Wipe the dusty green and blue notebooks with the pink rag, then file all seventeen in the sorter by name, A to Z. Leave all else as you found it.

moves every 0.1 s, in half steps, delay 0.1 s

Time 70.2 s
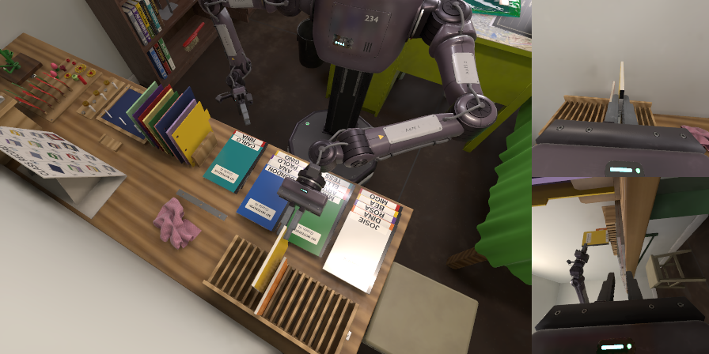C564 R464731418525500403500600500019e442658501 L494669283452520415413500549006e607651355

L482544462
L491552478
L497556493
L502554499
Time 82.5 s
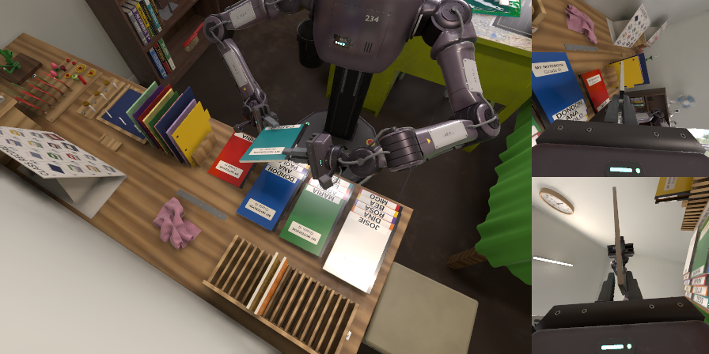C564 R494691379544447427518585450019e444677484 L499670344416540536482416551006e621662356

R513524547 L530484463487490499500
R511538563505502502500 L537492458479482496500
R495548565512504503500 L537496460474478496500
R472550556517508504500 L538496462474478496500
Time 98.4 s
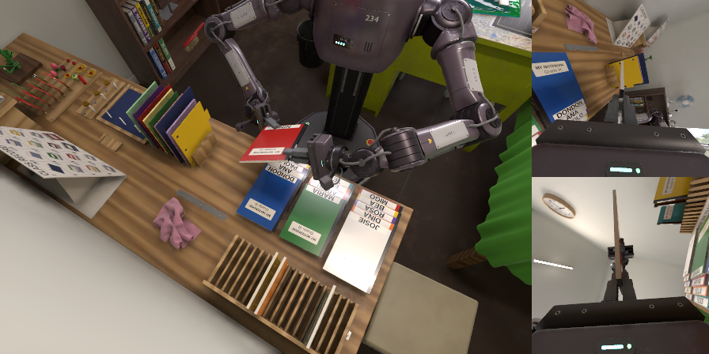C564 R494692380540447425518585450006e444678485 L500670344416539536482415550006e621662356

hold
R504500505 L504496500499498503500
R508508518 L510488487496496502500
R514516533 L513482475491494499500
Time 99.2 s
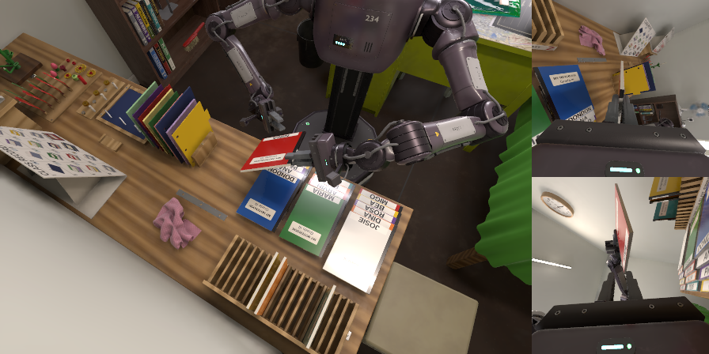C564 R498698389540450423516586452019e445677489 L501668338413545522475423559006e624660356

R517556508529510507500 L497498482474478496500
R515558504530512509500 L497498482474478496500
R513556505530512509500 L499498483472478497500
R514556507531510506500 L499496483472478497500
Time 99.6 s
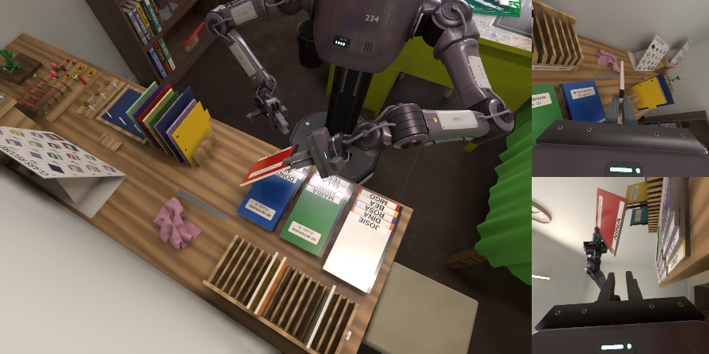C564 R502713392535471411508596472019e445675492 L499668334414551493459440569006e627659356

R514558507531510506500 L499496483474478496500
R514556507530510509500 L497494484474478496500
R509544507525510507500e498500496 L499494483472478497500
R507528506517506504500 L500494485472478497500
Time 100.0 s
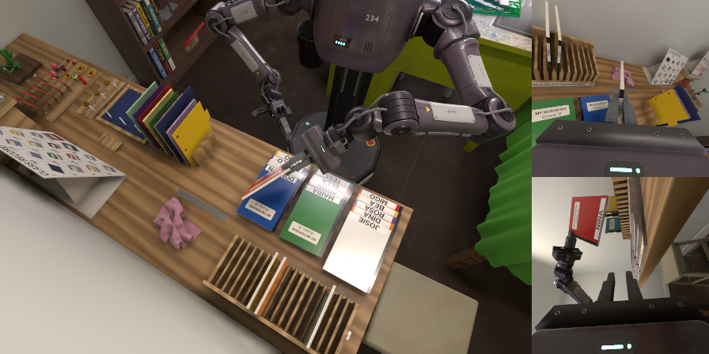C564 R504724393529492405502600492019e445675494 L499667330418550471447454571006e626657356

R506514504508502503500 L502494484472478497500
R503504503 L500494485472478497500
L500494485472478497500
L502492484474478496500
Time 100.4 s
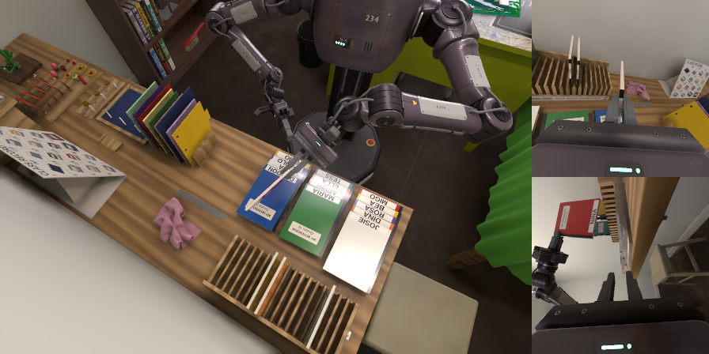C564 R505728394526500404500600500019e445675493 L498666325428542445432474568006e622656355

L502492484474478496500
L502492484472478497500
L501490487472478497500
L503490488472478497500
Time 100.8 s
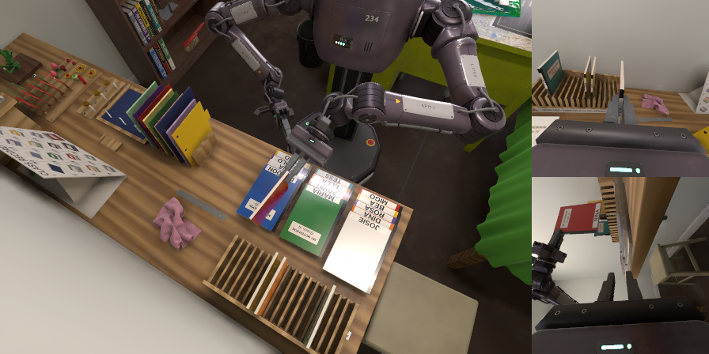C564 R505728394526500404500600500019e445675493 L498665321441531426420490559006e616654355

L502494490479482496500
L503494492486488497500
hold
L504496500496498502500
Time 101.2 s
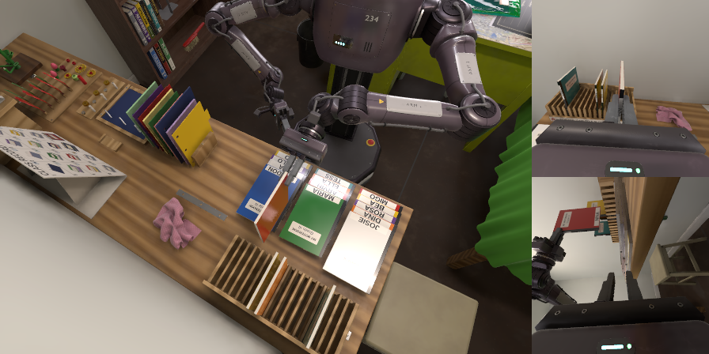C564 R504728394526500404500600500019e445675493 L498664319451522416414499551006e613651354

hold
hold
L490500482
L476502460
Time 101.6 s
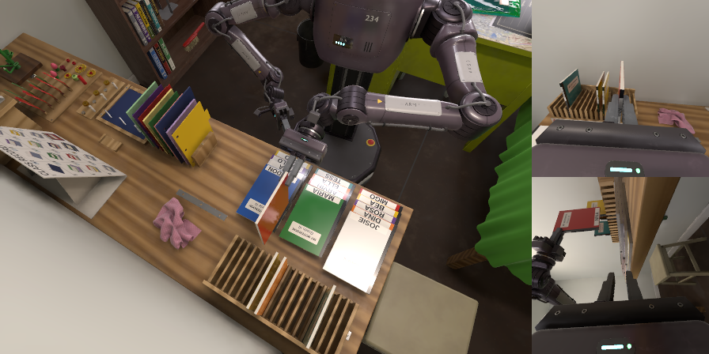C564 R505728394526500404500600500019e445675493 L498664319451521415413500550006e612649354

L460502437
L449502422
L447504416498502501500
L450510419496502502500
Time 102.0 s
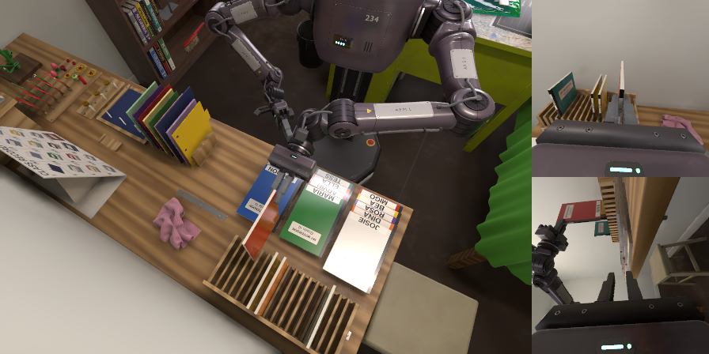C564 R504728394526500404500600500019e445675493 L489665306452521415413500549006e605645354

L459518430
L468530444
L474540455498500501500
L481546465
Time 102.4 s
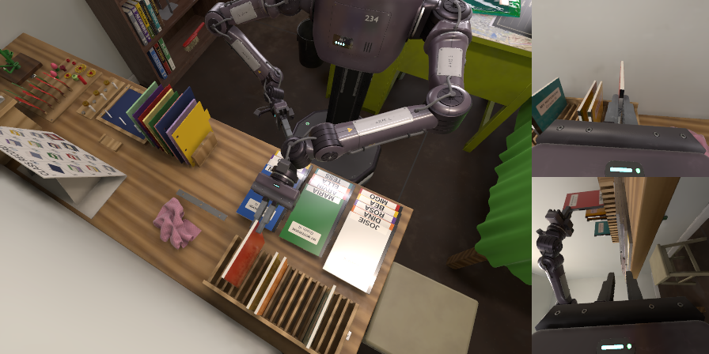C564 R505728394526500404500600500019e445675493 L478671288451519415413500550006e591646358

L490552481
L498556494
L501554497
L503552497500500500510
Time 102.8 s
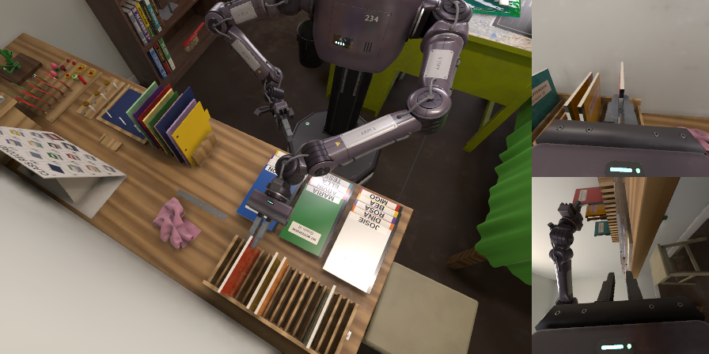C564 R505728394526500404500600500019e445675493 L476681285451519415413500550006e587649359

L503538497502500499504
L503526497
L501510497
L501508497
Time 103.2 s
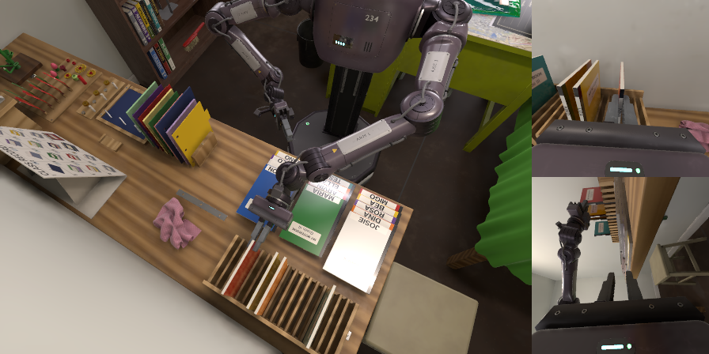C564 R505728394526500404500600500019e445675493 L476689285451520415413500550007e585653360

hold
L503498503
hold
hold
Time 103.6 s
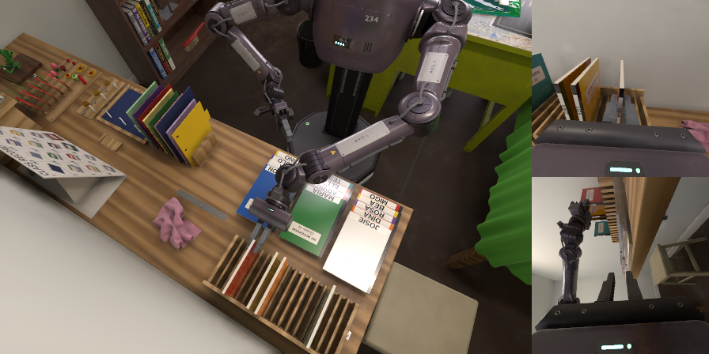C564 R504728394526500404500600500019e445675493 L476690284451520415413500550010e585654360

hold
hold
L512492519
L523488538502500499514
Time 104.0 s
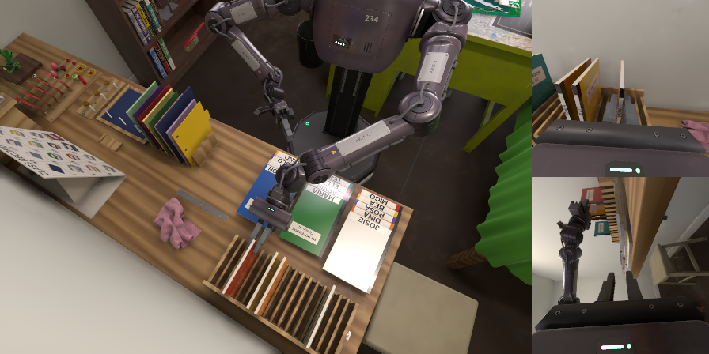C564 R504728394526500404500600500019e445675493 L476690285451520415413500550010e586653360

L527490554506504499500
L526498565512510497500
L516514563517518495500
L503530558523524492500
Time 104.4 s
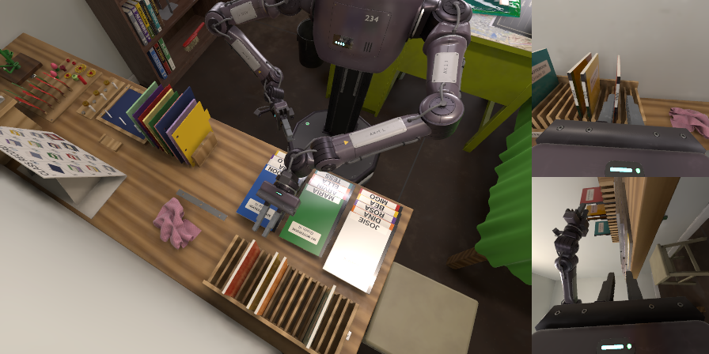C564 R505728394526500404500600500019e445675493 L481690298445528421418498556024e597651356

L498538557527526491500
L498538557527526493500
L500536556527526493500
L501536558527526491500
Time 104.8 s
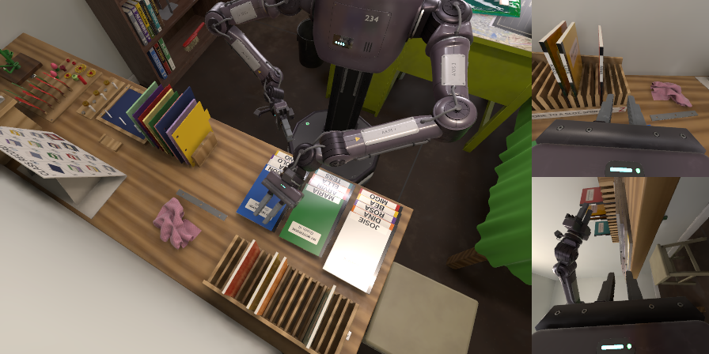C564 R505728394526500404500600500019e445675493 L480699310434546441430490570024e603654355

L501534558527526491500
L501536558527526493500
L501534558527526493500
L501534558527526491500
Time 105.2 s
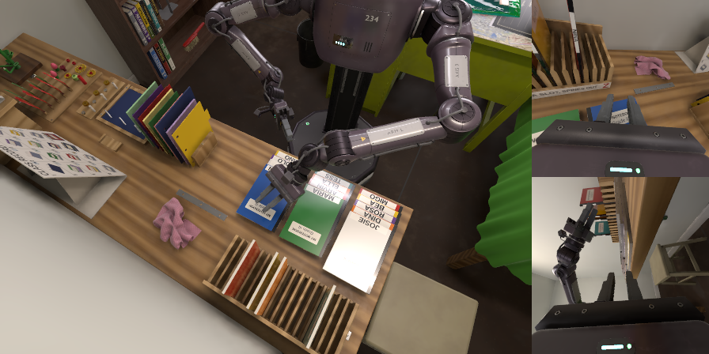C564 R505728394526500404500600500019e445675493 L480707323428560465444479580024e605655355

L503534558527526491500
L503532558525524492500
L503524549521520493500
L503516533516514496500
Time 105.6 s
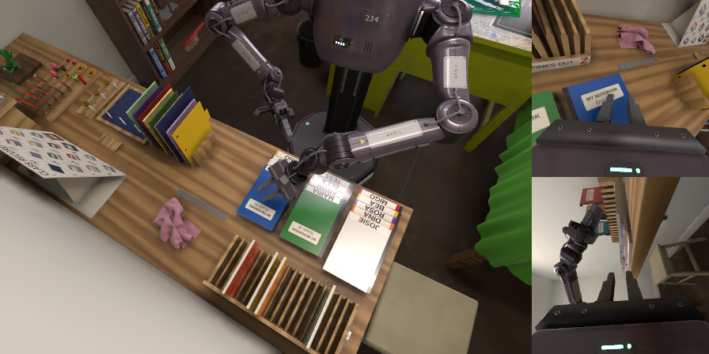C564 R504728394526500404500600500019e445675493 L480714335428569490457467584024e603656356

L503508516508508499500
L502502506
hold
hold
R503500492 L502528504
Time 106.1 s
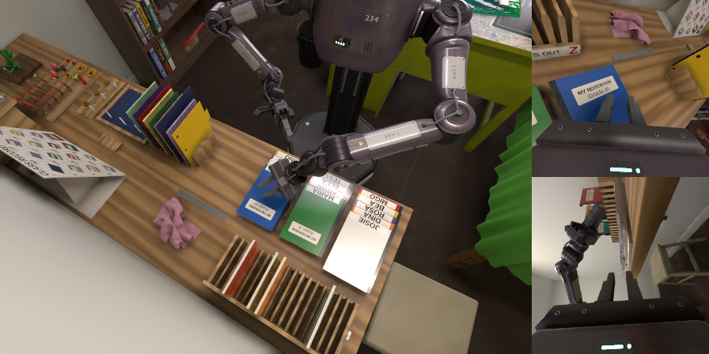C564 R505728394526500404500600500019e445675493 L480715337428569495459464584024e603657356

R506500482 L503556507
R508500473 L504550505
R509502466 L503524503
R509500470 L510508513e504496498
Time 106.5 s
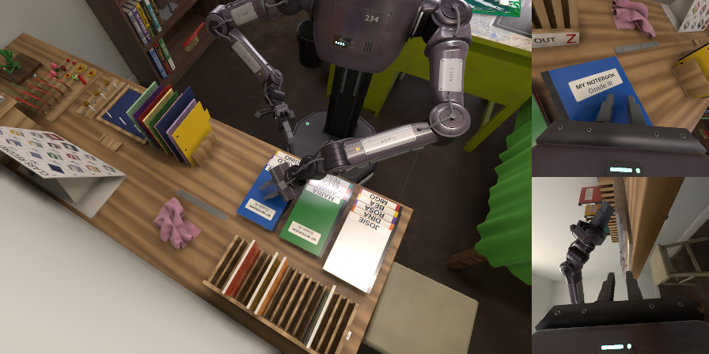C564 R505728389526500404500600500019e446678490 L480724338428569495459464584024e602661357

R507500480 L519506529e516498497
L530506546
L540506563
L543506571
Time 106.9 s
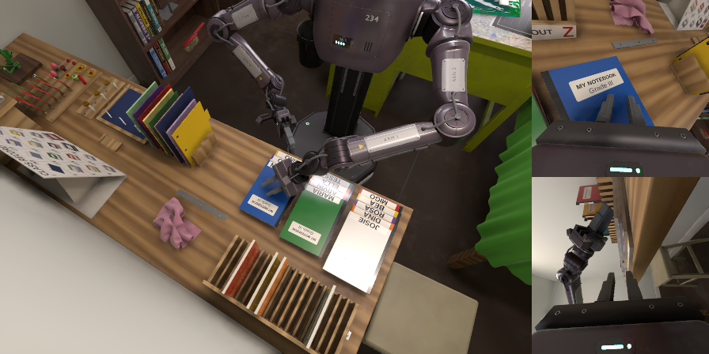C564 R506729385526500404500600500019e446679489 L484724345428569494459464584024e609661356

L543506571
L543508571
R502500499500500500480 L542508569
R503500497 L535508557
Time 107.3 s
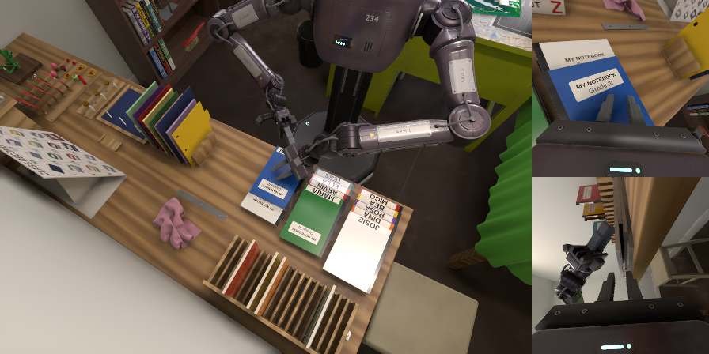C564 R506729385526500404500600500019e446679489 L493724360427569494459464584024e618663357

R504498494 L525508539
R502498495 L513508521
L507506510
hold
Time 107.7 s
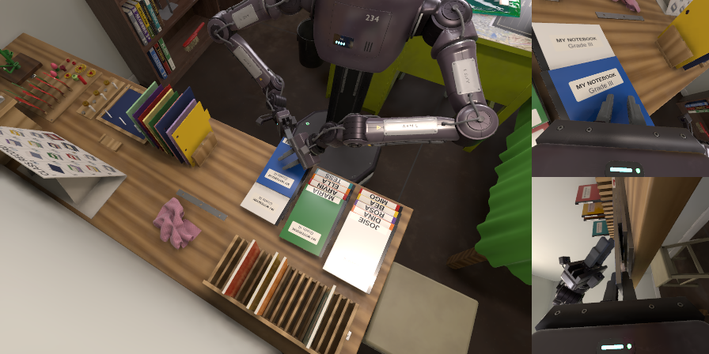C564 R507729385527500404500600500007e446680489 L496724366428569494459464584024e620664357

hold
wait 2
R502488499 L507482506
R502476499 L508458503506502498500
R502460499 L513434484512502502500
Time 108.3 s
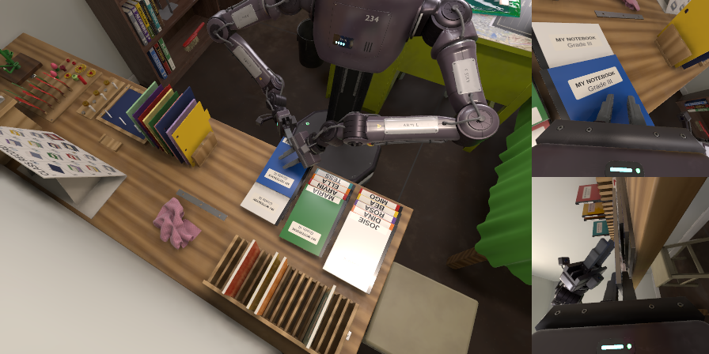C564 R507727384526500404500600500006e446678489 L497720366428569496460463584024e621662356

R501448497495498498500 L523428466521504504500
R499446494488496498500 L530428453524504505500
R499450492484494498500 L534430447523502503500
R497454488481492495500 L535428448519500503500e529466501
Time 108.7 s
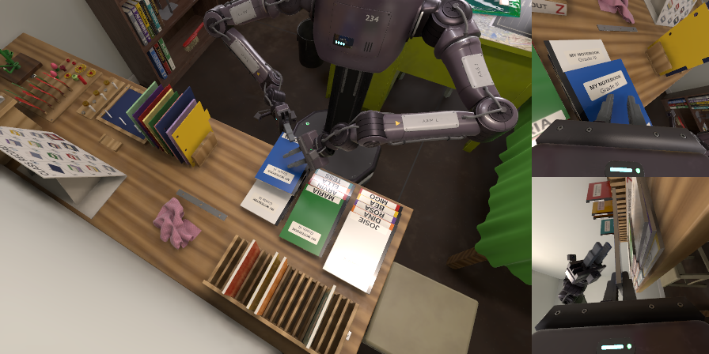C564 R506717383528495404501600495006e444675490 L502707358426567507462451578024e627657356

R496456486476490495500 L535424448514498503500e527464502
R496458486476490495500 L536420452512498502500e520466500
R496458484476492495500 L537418458512498502500e518470501
R494456485475492493500 L533418464512498503500e517468504
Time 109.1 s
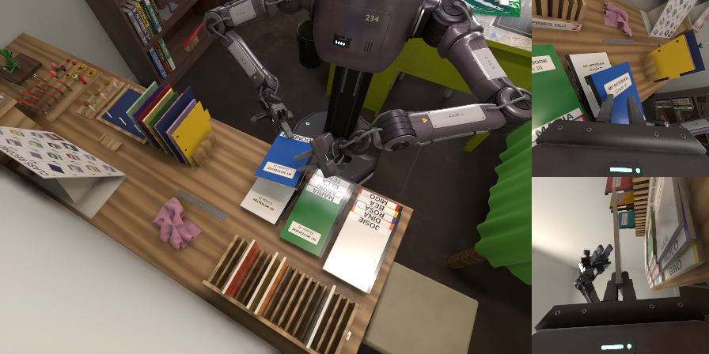C564 R505708380535478409506598479006e444675489 L509690347425565513462442572024e633650357

R495458487475490493500 L529422472514498503500
R495458487476490495500 L526424478512498503500
R495458487476490495500 L522428484513498505500
R495458487476492495500 L518434490513498505500
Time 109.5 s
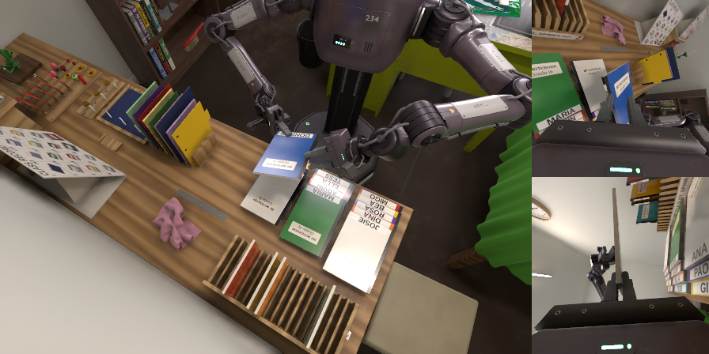C564 R503699377540461417512592462006e444678485 L515673340423561518463434565024e637643358

R495462489479492496500 L516440491513498505500
R499472492483494496500 L513454495512500503500
R498480496488496498500 L509470496510500502500
R499490498 L504486500505500502500
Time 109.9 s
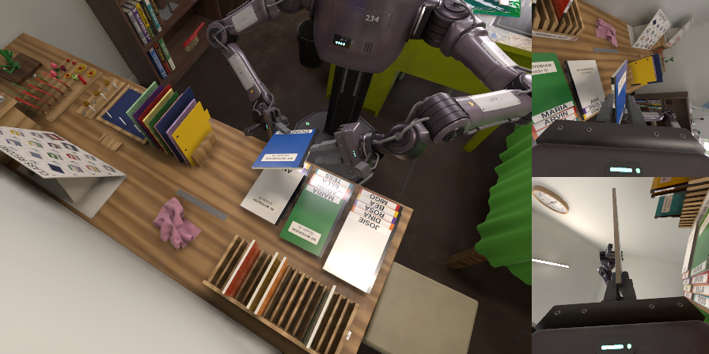C564 R502692374543448426518585450006e446681481 L518661338421557524464426557024e638640358

R501496502497500499500 L503494501
hold
hold
hold
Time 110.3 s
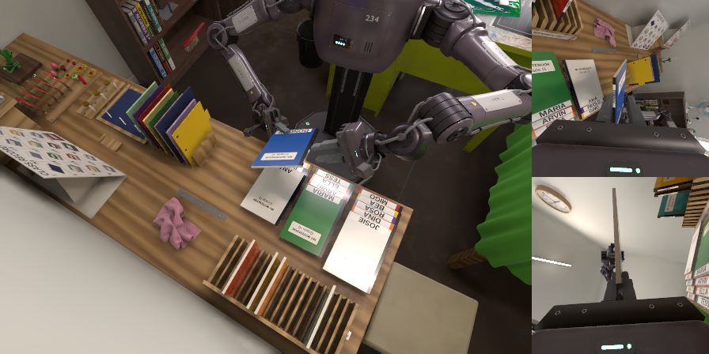C564 R502691374543447427518584450006e446682481 L518660338421556524465426557024e638640358

hold
L501500502
L499502503
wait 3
L498504501504504505500
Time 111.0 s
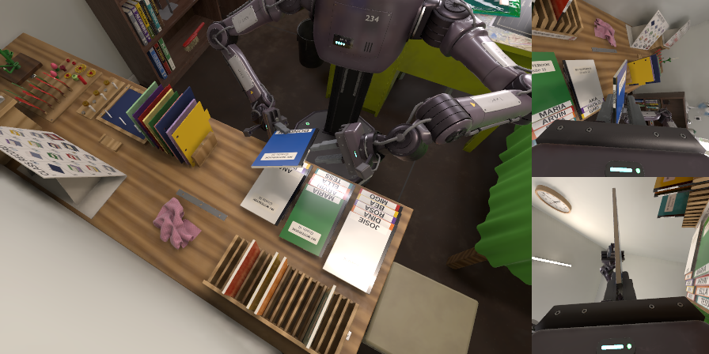C564 R502691374543447427518584450006e446682481 L518661338421556524465426557024e638640358

L493514499507506512500
L488524497512508519500
L481528495514510522500
L471528504510508518500
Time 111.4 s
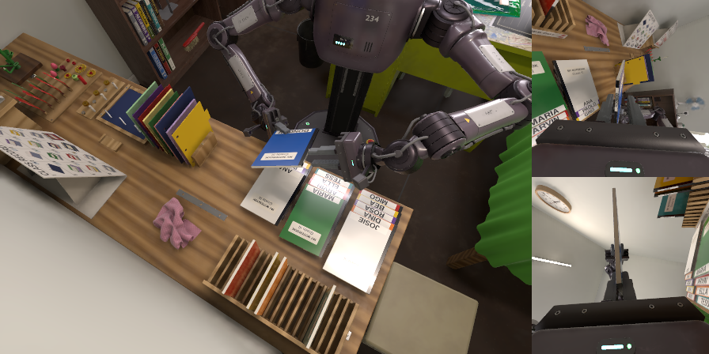C564 R502691374543447427518584450006e446682481 L516665337417546532476419553024e638645358

L464522513506504508476
L468514516
L478510514
L491504508
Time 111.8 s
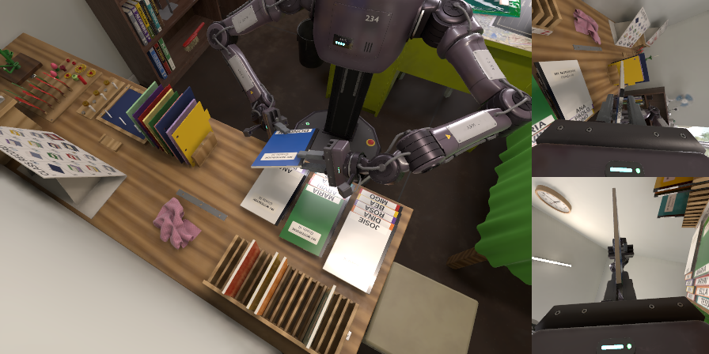C564 R502691374543447427518584449006e446682481 L508670339415539536482415550020e632651356

hold
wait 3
R501498502500500500513
hold
hold
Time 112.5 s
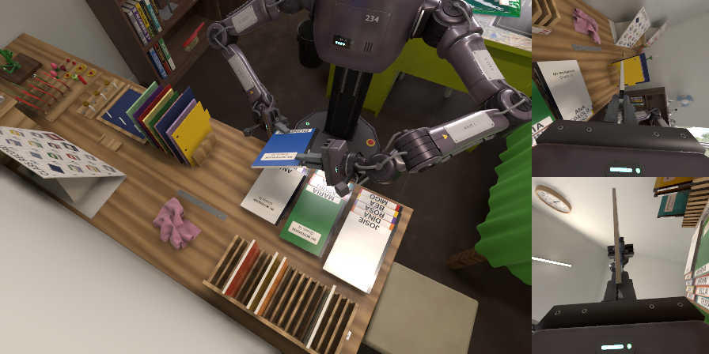C564 R502691374543447427518585450006e446682481 L508670340415539536482415550006e632651356

hold
hold
R503498501 L501498502
R506502508 L506494493498498501500
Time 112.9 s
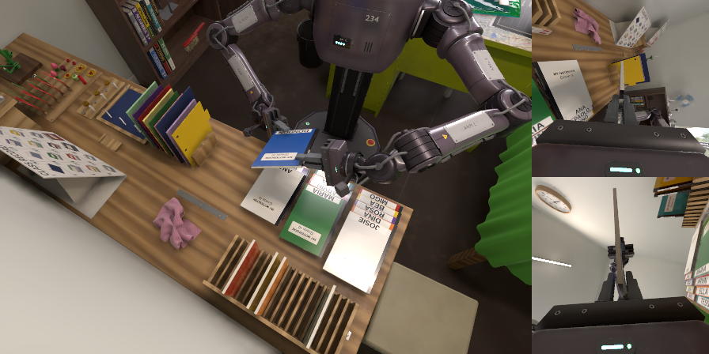C564 R502691374543447427518585450019e446682481 L508670340415540536482416550006e632651356

R511512526e500500500 L517486478494496501500
R516524543501500502500 L523482466487490499500
R519536555505502502500 L525490466479482496500
R515548555512506503500 L523496468474478496500
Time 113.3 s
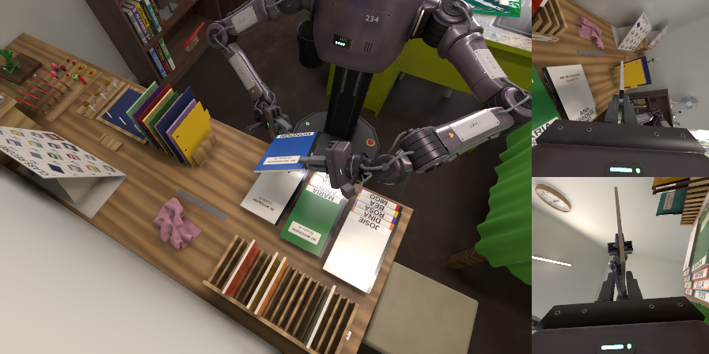C564 R505695380543448426517585450019e446681484 L511668334414543528478420555006e636648357

R508556540519508505500 L522496469474478496500
R502560525527510506500 L519496468472478497500
R497562519531512506500 L521498467472478497500
R496562517531514506500 L523498468474478496500
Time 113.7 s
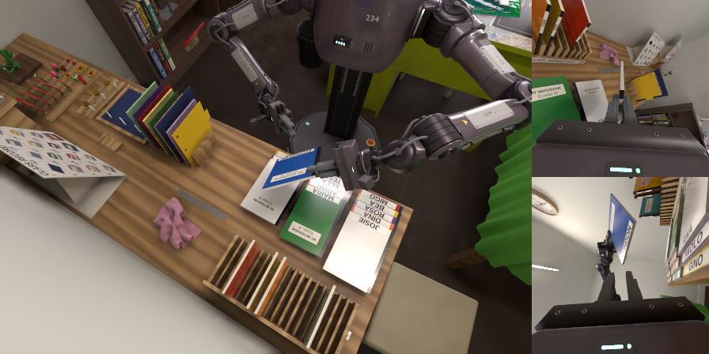C564 R506708388539463416511593465019e446678489 L515668327413549503465434566006e643647360

R496560517530514509500 L522496469474478496500
R497560519532512508500 L522496469472478497500
R495562519531512506500 L523496468472478497500
R497554519527512506500 L523496468474478496500
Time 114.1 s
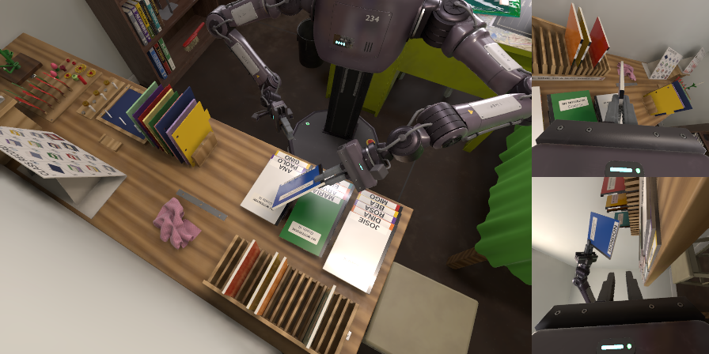C564 R505720391532484407504599484019e445676492 L519667320416550480452448571006e646646361

R497540514519508505500 L523494468473478494500
R499524507512504503500 L523494468472478495500
R500510504 L523494468472478497500
L524494470472478497500
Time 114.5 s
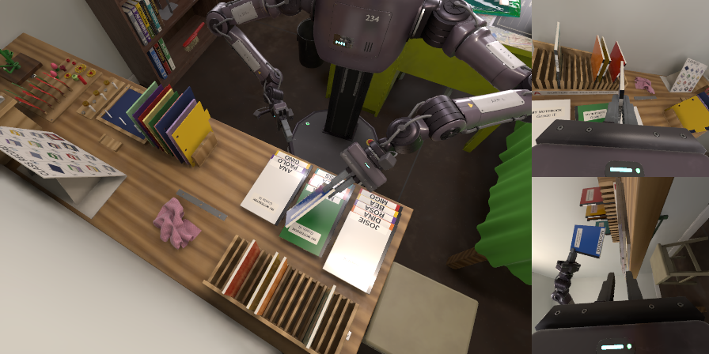C564 R504730394527500404500600500019e446676494 L525667311425546453437468570006e650646363

L524494470472478497500e507500501
L524492470472478497500e504498500
L524490470472478497500
L525492472472478497500
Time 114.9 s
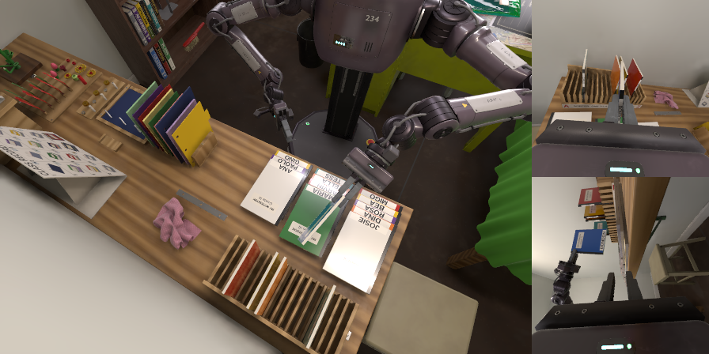C564 R504730394527500404500600500019e445676494 L530665304436536432424484563006e651646364

L527492471472478497500
L524492475477480497500
L519494483481484497500
L511496491488490498500
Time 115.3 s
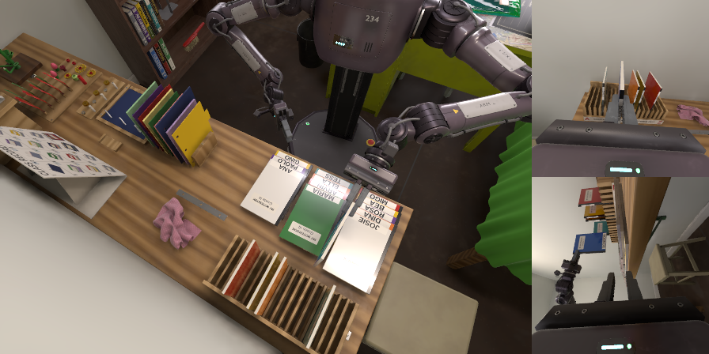C564 R504730394527500404500600500019e445676494 L535664298449523417415498552006e651648364

hold
hold
hold
hold
L488498483498500501500
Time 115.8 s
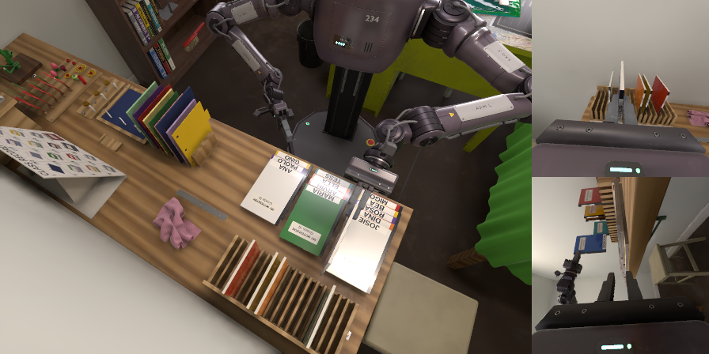C564 R504730394527500404500600500019e445676494 L536664297451521415413500550006e650648363

L475500461
L458502437
L447504421498500501500
L445506417
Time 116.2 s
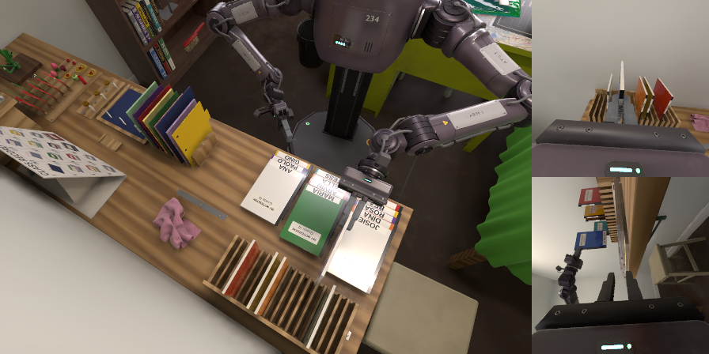C564 R504730394527500404500600500019e445676494 L529665286451521415413500550006e639649359

L449510422
L458518433
L468528444496500502500
L474538455
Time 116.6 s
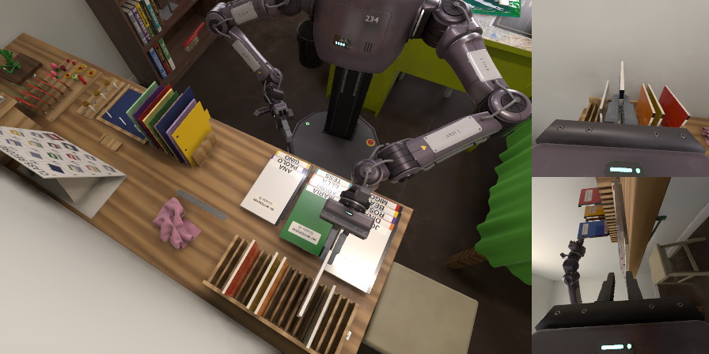C564 R504730394527500404500600500019e445676494 L518669269451520415413500550006e625651355

L480544463
L489550479e465514500
L498556494
R503498501 L502552499
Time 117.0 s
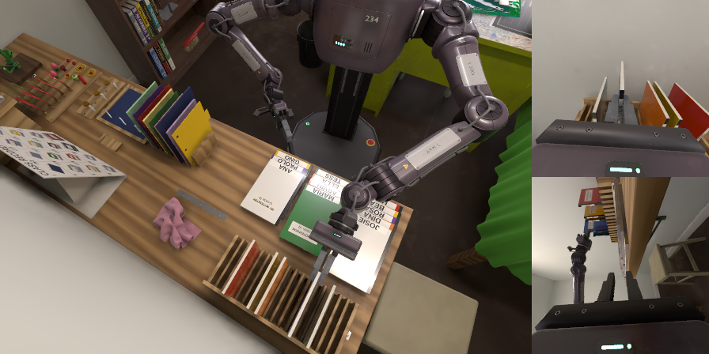C564 R504730394527500404500600500019e446675494 L514680262451520415413500550006e617654355

L502550499500500500510
L502536499502500499504
L501520502
L503508501500500500500
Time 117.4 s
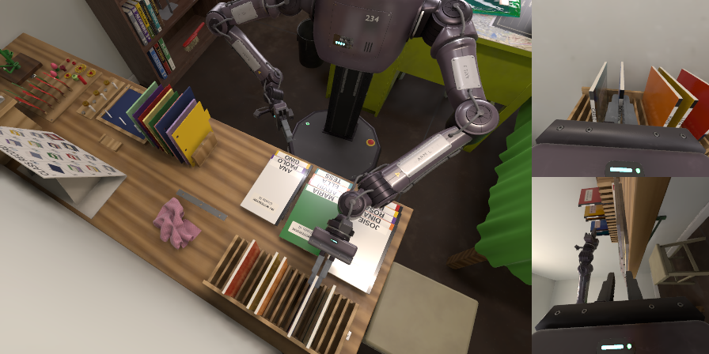C564 R504730394527500404500600500019e446676494 L514689262451520415413500550012e616657355

hold
hold
hold
hold
